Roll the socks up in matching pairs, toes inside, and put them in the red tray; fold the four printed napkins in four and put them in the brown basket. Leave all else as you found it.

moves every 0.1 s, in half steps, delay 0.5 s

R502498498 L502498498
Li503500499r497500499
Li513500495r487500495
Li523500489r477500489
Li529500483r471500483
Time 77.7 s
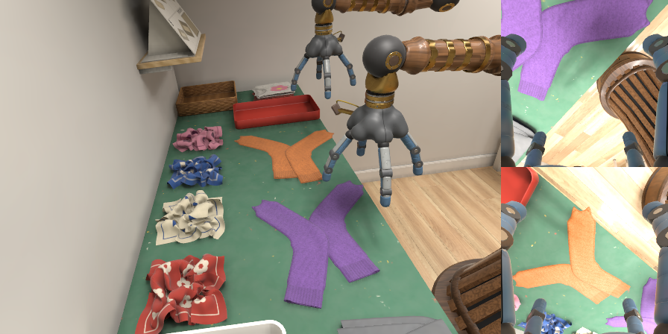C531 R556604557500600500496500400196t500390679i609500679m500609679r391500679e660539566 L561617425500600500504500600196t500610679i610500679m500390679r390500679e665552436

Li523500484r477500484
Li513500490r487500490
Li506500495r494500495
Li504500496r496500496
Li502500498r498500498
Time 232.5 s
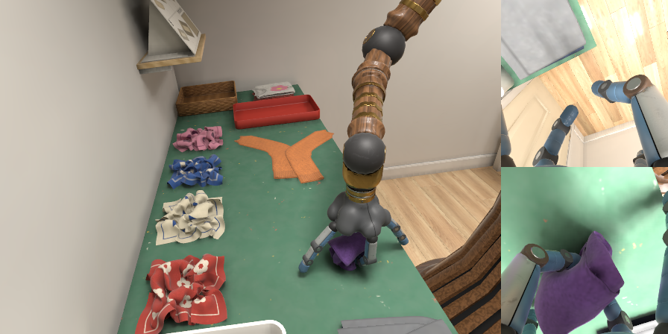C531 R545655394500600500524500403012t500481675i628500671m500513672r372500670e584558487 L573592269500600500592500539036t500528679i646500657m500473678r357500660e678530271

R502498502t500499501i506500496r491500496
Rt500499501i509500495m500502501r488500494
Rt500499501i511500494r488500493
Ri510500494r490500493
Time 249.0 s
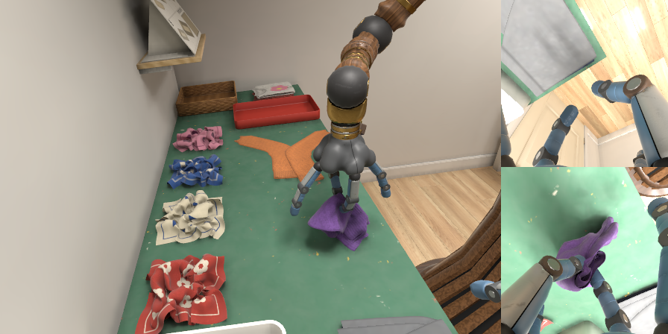C531 R540624414500600499517499401008t500490680i615500677m500518680r385500677e583554510 L568595286500600500597500524036t500528679i646500657m500473678r357500660e671532272

L502500502
hold
hold
L502496502500502500500
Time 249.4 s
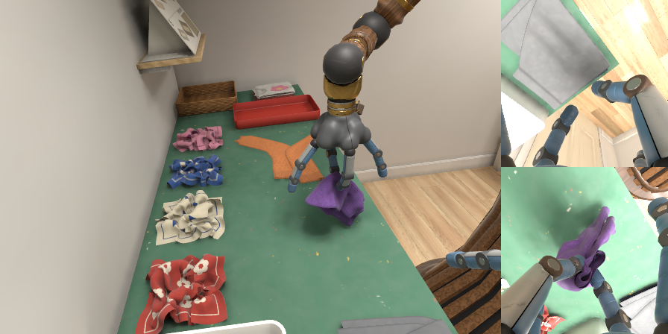C531 R540617423499600499514499401008t500490680i615500677m500518680r385500677e585553518 L564597297500600499599500514036t500528679i646500657m500473678r357500660e665534273

hold
hold
hold
hold
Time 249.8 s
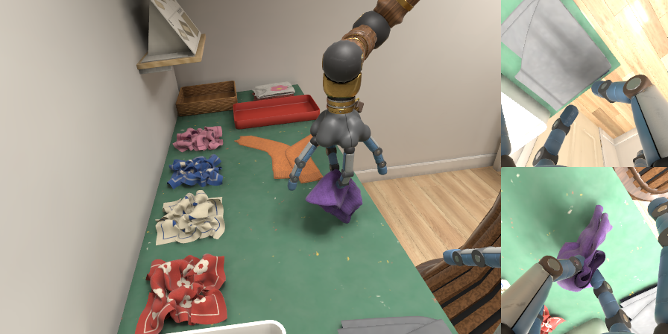C531 R540617423500600500514500401008t500490680i615500677m500518680r385500677e584552518 L564597297500600500599500515036t500528679i646500657m500473678r357500660e665534273

B500498500
B500492500
B500482500
B501471500
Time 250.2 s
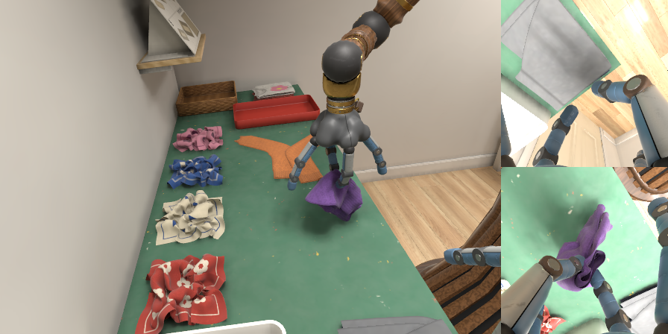C531 R540617423500600500514500401008t500490680i615500677m500518680r385500677e584552518 L564597297500600500599500514036t500528679i646500657m500473678r357500660e665534273

R501498510 B501462500
L501496510 B501454500
B501446500
B501441501
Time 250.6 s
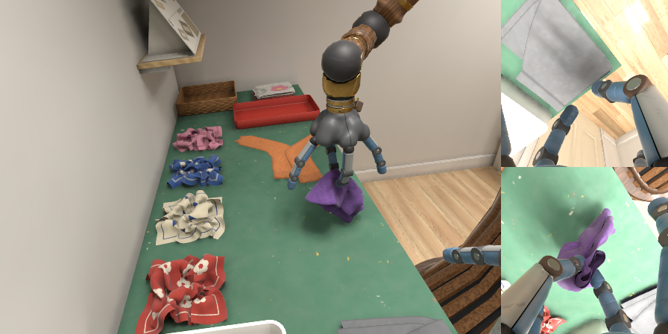C531 R540617426500600501514501401008t500490680i615500677m500518680r385500677e584552521 L564598300500600500599500514036t500528679i646500657m500473678r357500660e665534277

B501437501
B502434500
B502433500
B501434500
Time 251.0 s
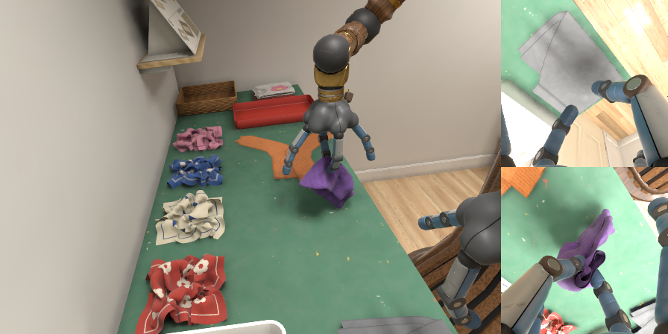C531 R538617447500600500514500401008t500490680i615500677m500518680r385500677e582552542 L562597321500600500599500514036t500528679i646500657m500473678r357500660e663534296

B501436500
B501439500
B501444500
B501450500
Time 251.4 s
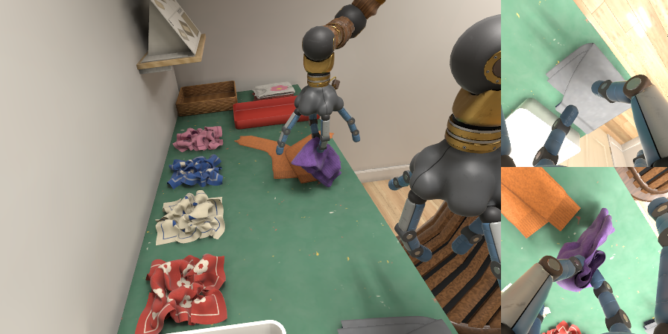C531 R535617475500600500515500401008t500490680i615500677m500518680r385500677e579552570 L560597349500600500599500514036t500528679i646500657m500473678r357500660e661534325

B501458500
B501467500
B501477500
B500487500
